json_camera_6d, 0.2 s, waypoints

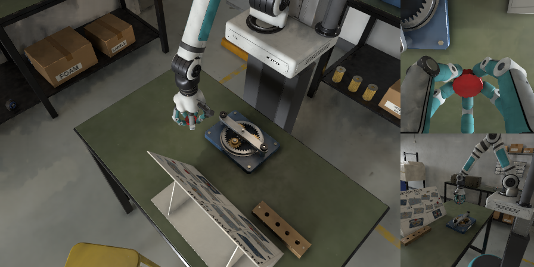R -33 -50 1094, 3 59 81, -98 -13 13, 35, tips 0 -25 145, 24 -7 145, 15 21 145, -15 21 145, -24 -8 145. Base. Camera 1839, -3 -59 -81
{"arm": {"position": [-0.033, -0.050, 1.094], "rotation": [-0.184, 0.799, -0.573, -0.983, -0.132, 0.130], "gripper": 0.035, "thumb": [0.000, -0.025, 0.145], "index": [0.024, -0.007, 0.145], "middle": [0.015, 0.021, 0.145], "ring": [-0.015, 0.021, 0.145], "little": [-0.024, -0.008, 0.145]}, "base": [0.000, 0.000, 0.000]}

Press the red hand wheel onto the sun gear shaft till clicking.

{"arm": {"position": [0.020, -0.048, 1.090], "rotation": [-0.183, 0.798, -0.574, -0.982, -0.128, 0.136], "gripper": 0.020, "thumb": [0.000, 0.003, 0.127], "index": [-0.014, 0.003, 0.117], "middle": [-0.007, -0.012, 0.117], "ring": [0.008, -0.011, 0.117], "little": [0.012, 0.004, 0.118]}, "base": [0.000, 0.000, 0.000]}
